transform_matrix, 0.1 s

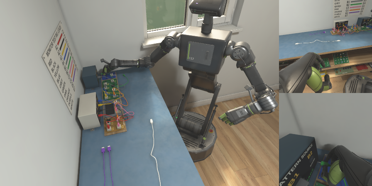R 268 -796 51, 43 -44 -79, -71 -70 1, 1, tips 17 34 107, 19 56 109, 7 45 62, -10 44 55, -23 42 51. L 361 258 137, -29 -41 -86, -82 57 0, 15, tips 17 -26 107, 17 -68 108, 7 -44 74, -10 -40 66, -21 -39 60. Base. Camera 1125 267 898, -61 -47 -65, -55 83 -9
right matrix: 0.562 -0.709 0.425 0.268 -0.559 -0.705 -0.436 -0.796 0.609 0.007 -0.793 0.051; gripper: 0.001; thumb: 0.017 0.034 0.107; index: 0.019 0.056 0.109; middle: 0.007 0.045 0.062; ring: -0.010 0.044 0.055; little: -0.023 0.042 0.051
left matrix: -0.492 -0.822 -0.287 0.361 -0.710 0.569 -0.414 0.258 0.504 0.000 -0.864 0.137; gripper: 0.015; thumb: 0.017 -0.026 0.107; index: 0.017 -0.068 0.108; middle: 0.007 -0.044 0.074; ring: -0.010 -0.040 0.066; little: -0.021 -0.039 0.060
base: 0.000 0.000 0.000

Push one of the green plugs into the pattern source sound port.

right matrix: 0.580 -0.721 0.379 0.274 -0.597 -0.693 -0.405 -0.800 0.555 0.008 -0.832 0.057; gripper: 0.000; thumb: 0.019 0.047 0.100; index: 0.020 0.044 0.101; little: -0.022 0.042 0.051
left matrix: -0.492 -0.822 -0.286 0.361 -0.710 0.569 -0.415 0.258 0.504 -0.001 -0.864 0.137; gripper: 0.016; thumb: 0.017 -0.025 0.107; index: 0.018 -0.068 0.108; middle: 0.007 -0.044 0.073
